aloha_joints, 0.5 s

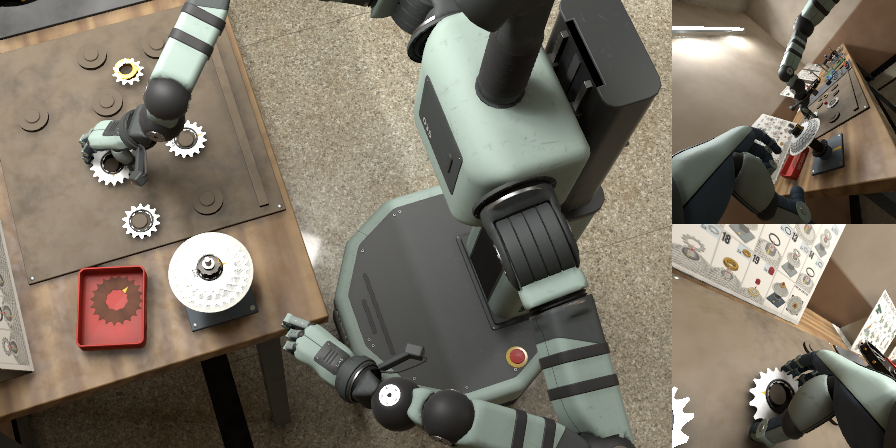R joints 105 27 62 87 68 25 11, 609 -212 874, 11 11 -99, 77 -64 2, 70, tips 12 -2 104, 18 80 106, 4 80 105, -11 76 102. L joints 165 101 28 133 42 -16 -97, 406 208 999, 27 -39 -88, -50 73 -48, 31, tips 13 -9 91, 13 -69 91, 5 -37 62, -8 -34 56. Torso joints 695. Base. Camera 506 592 2453, -13 -35 -93, -95 31 1
[2.883, 1.770, 0.486, 2.321, 0.736, -0.271, -1.691, 0.38, 0.013, -0.009, 0.091, 0.013, -0.069, 0.091, 0.005, -0.037, 0.062, -0.008, -0.034, 0.056, 1.826, 0.476, 1.084, 1.511, 1.181, 0.433, 0.200, 0.87, 0.012, -0.002, 0.104, 0.018, 0.080, 0.106, 0.004, 0.080, 0.105, -0.011, 0.076, 0.102, 0.695, 0.000, 0.000, 0.000]

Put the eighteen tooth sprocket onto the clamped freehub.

[2.883, 1.769, 0.485, 2.321, 0.736, -0.271, -1.691, 0.38, 0.012, -0.009, 0.091, 0.013, -0.068, 0.091, 0.005, -0.037, 0.062, -0.008, -0.033, 0.056, 1.827, 0.493, 1.086, 1.532, 1.163, 0.447, 0.207, 0.68, 0.013, 0.003, 0.105, 0.017, 0.078, 0.106, 0.004, 0.079, 0.106, -0.010, 0.076, 0.102, 0.695, 0.000, 0.000, 0.000]
